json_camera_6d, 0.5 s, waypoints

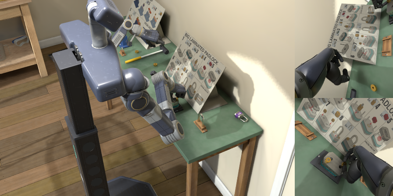R 159 8 1983, 6 76 65, 83 -40 40, 3, tips 13 34 106, 19 59 109, 6 45 63, -10 43 55, -22 42 51. L 65 -307 2169, 43 44 79, -87 -2 49, 14, tips 17 -26 106, 17 -68 108, 7 -43 74, -10 -40 66, -22 -39 59. Base. Camera 1346, -5 -76 -64
{"right": {"position": [0.159, 0.008, 1.983], "rotation": [-0.562, -0.517, 0.646, 0.825, -0.403, 0.395], "gripper": 0.003, "thumb": [0.013, 0.034, 0.106], "index": [0.019, 0.059, 0.109], "middle": [0.006, 0.045, 0.063], "ring": [-0.010, 0.043, 0.055], "little": [-0.022, 0.042, 0.051]}, "left": {"position": [0.065, -0.307, 2.169], "rotation": [-0.230, 0.898, -0.375, -0.872, -0.020, 0.488], "gripper": 0.014, "thumb": [0.017, -0.026, 0.106], "index": [0.017, -0.068, 0.108], "middle": [0.007, -0.043, 0.074], "ring": [-0.010, -0.040, 0.066], "little": [-0.022, -0.039, 0.059]}, "base": [0.000, 0.000, 0.000]}

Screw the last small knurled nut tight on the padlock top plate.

{"right": {"position": [0.159, 0.008, 1.983], "rotation": [-0.556, -0.519, 0.649, 0.830, -0.399, 0.391], "gripper": 0.008, "thumb": [0.013, 0.030, 0.107], "index": [0.019, 0.064, 0.109], "middle": [0.007, 0.045, 0.062], "ring": [-0.010, 0.044, 0.055], "little": [-0.022, 0.042, 0.051]}, "left": {"position": [0.065, -0.307, 2.169], "rotation": [-0.230, 0.898, -0.375, -0.872, -0.020, 0.488], "gripper": 0.015, "thumb": [0.017, -0.026, 0.106], "index": [0.017, -0.068, 0.108], "middle": [0.007, -0.044, 0.073], "ring": [-0.010, -0.040, 0.066], "little": [-0.021, -0.040, 0.059]}, "base": [0.000, 0.000, 0.000]}
